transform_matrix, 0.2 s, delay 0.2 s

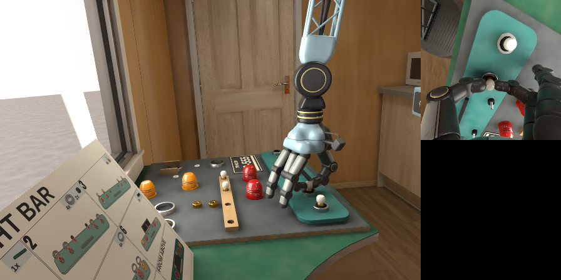R 486 117 43, 3 3 -100, 83 56 4, 12, tips 0 -20 154, 30 95 176, 0 15 157, -30 95 176. Base. Camera 550 847 381, 24 -94 -26, -97 -22 -9
matrix: -0.559 0.828 0.027 0.486 0.829 0.559 0.033 0.117 0.012 0.041 -0.999 0.043; gripper: 0.012; thumb: 0.000 -0.020 0.154; index: 0.030 0.095 0.176; middle: 0.000 0.015 0.157; ring: -0.030 0.095 0.176
base: 0.000 0.000 0.000

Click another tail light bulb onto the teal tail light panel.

matrix: -0.560 0.828 0.026 0.486 0.828 0.559 0.033 0.118 0.013 0.040 -0.999 0.046; gripper: 0.000; thumb: 0.000 -0.006 0.149; middle: 0.000 -0.009 0.145
